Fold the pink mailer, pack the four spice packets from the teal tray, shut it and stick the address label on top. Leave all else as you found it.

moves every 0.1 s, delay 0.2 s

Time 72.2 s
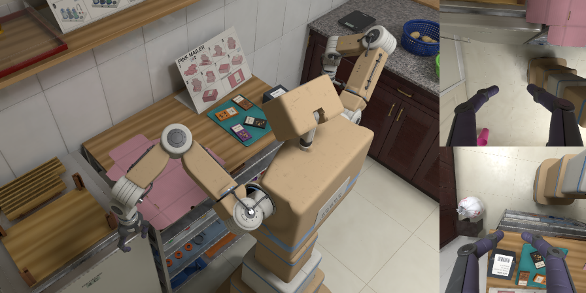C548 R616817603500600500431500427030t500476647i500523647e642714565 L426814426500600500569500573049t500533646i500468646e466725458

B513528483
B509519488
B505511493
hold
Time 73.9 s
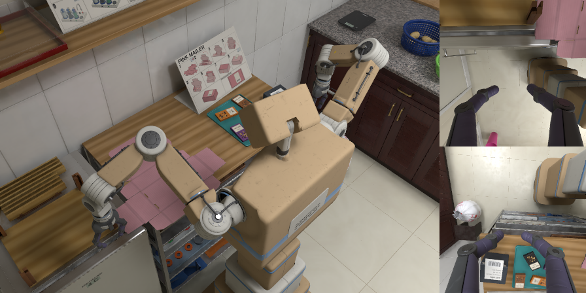C548 R611824596500600500427500431030t500476647i500523647e637722556 L411820429500600500572500569049t500533646i500468646e451735461

R500520498e505530503 L501521498e497531503
R500518498e504528502 L500518498e499523501
R500514498e503527501 L500515498e500518500
Re503518501 Le500509499
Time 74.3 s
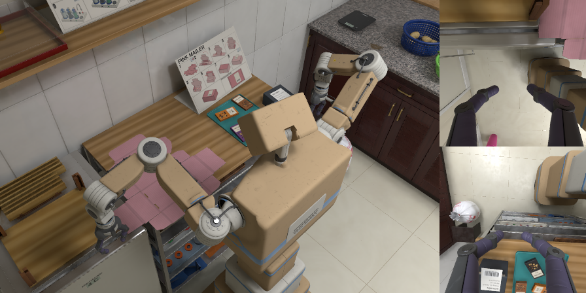C548 R611832596500600500427500431030t500476647i500523647e641735557 L411828429500600500573500569049t500533646i500468646e450749462

hold
hold
hold
R500499499
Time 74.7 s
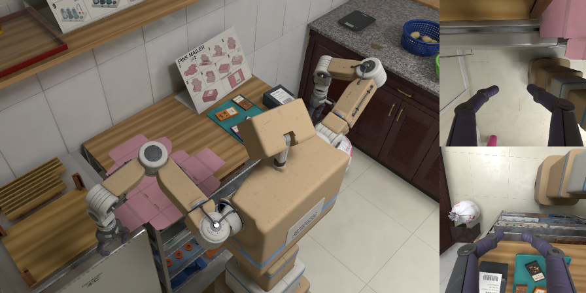C548 R611834596500600500427500431030t500476647i500523647e642740557 L411830429500600500573500569049t500533646i500468646e450751462

hold
hold
L500499497499498500500
L499499496498496500500
L498499495498494500500
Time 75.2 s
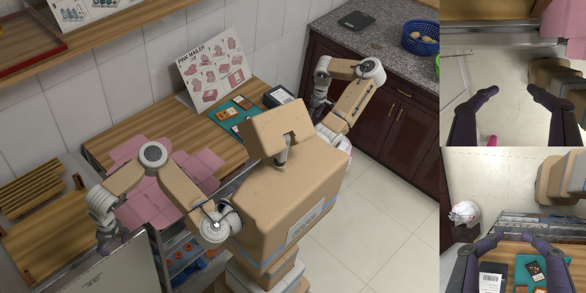C548 R611834596500600500427500431030t500476647i500523647e642740557 L411830429500600499572500570049t500533646i500468646e450751462

L498499494497493500500
L497499492496491500500e500507503
L496499491495489501500e500509504
L496498490494487501500e500509504
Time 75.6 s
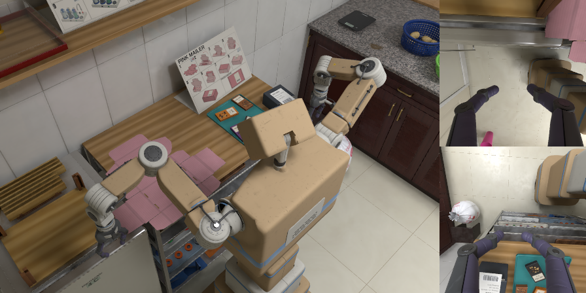C548 R611834596500600500427500431030t500476647i500523647e642740557 L410830427500600495564504576049t500533646i500468646e450752463

L495497489493485502500e501507504
L495497488492483503500e501509504
L494497488491481503500e501511505
L493496487490480504500e500512504
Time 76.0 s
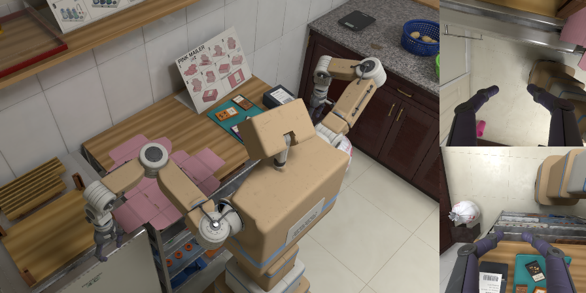C548 R611834596500600500427500431030t500476647i500523647e642740557 L409829423500599486550512586049t500533646i500468646e450756464

L493496487490480506500e501511504
L492494486489478508500e502512505
L492493487488476509500e501514504
L491492487488475510500e500515504
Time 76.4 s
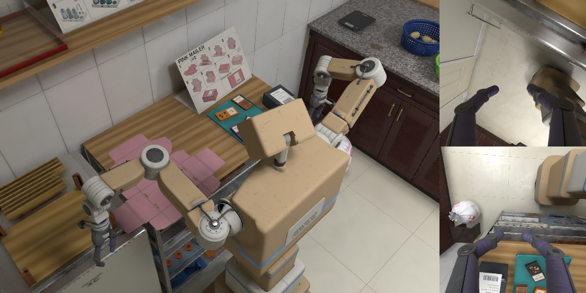C548 R611834596500600500427500431030t500476647i500523647e642740557 L406828418499596472521527594049t500533646i500468646e450760466

L490492487487475513500e502514504
L490491488487475515500e503515506
L490490490487474517500e502516505
L489489491486474520500e503519504
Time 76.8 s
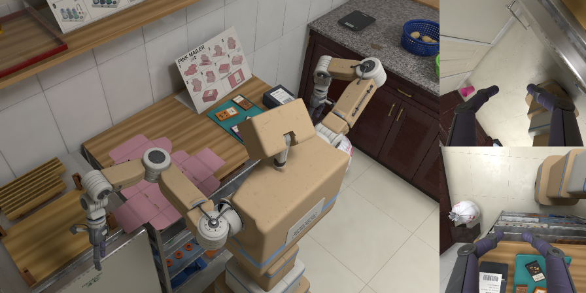C548 R611834596500600500427500431030t500476647i500523647e642740557 L402824412497589454482544588049t500533646i500468646e451766468

L488488490484475523500e504521506
L488486487481475526500e505523505
L489481479473476529500e505533503
L492473470460480531500e509550501
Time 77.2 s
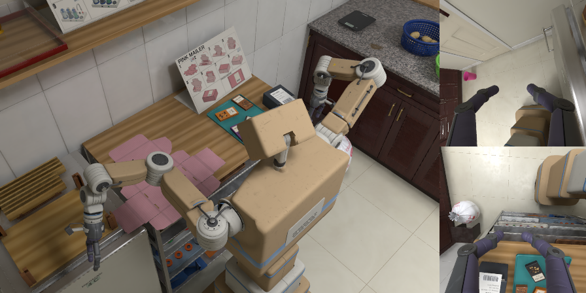C548 R611834596500600500427500431030t500476647i500523647e642740557 L397819408493575434439549562049t500533646i500468646e452775469

L496466470451487529500
L499460481447494527500
L503461500447500527500
L506466520449507529500
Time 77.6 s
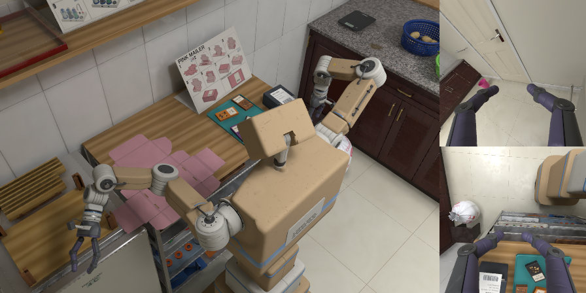C548 R611834596500600500427500431030t500476647i500523647e642740557 L394803397491512401407535513049t500533646i500468646e457797468

L502473536457517530500
L491480543470527525500e523548474
L480487547482533516500e516539472
L476494550490535508500e512532473
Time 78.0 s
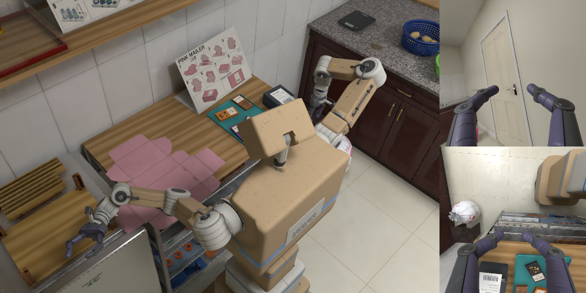C548 R611834596500600500427500431030t500476647i500523647e642740557 L393790410479451416403503522049t500533646i500468646e468820460

L479502556493535502500e512528474
L485511560495536499500e513526472
L489518562501540498500e513524470
L491520560511545496500e509521469
